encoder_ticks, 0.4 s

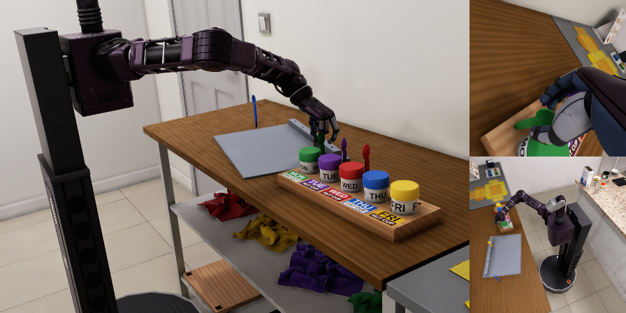R joints 107 64 -130 90 -123 69 -79, 511 -456 113, -1 -2 -100, 44 -90 1, 31, tips 12 17 105, 20 61 105, 5 61 105, -8 34 55, -18 33 50. Torso joints 703. Base. Camera -276 -1503 549, 42 84 -34, 88 -47 -9
3271,2778,571,3071,651,2836,1149,31,12,17,105,20,61,105,5,61,105,-8,34,55,-18,33,50,703,0,0,2048

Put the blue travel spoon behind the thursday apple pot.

3282,2786,573,3079,653,2846,1140,31,12,17,105,20,61,105,5,61,105,-8,34,55,-18,33,50,703,0,0,2048
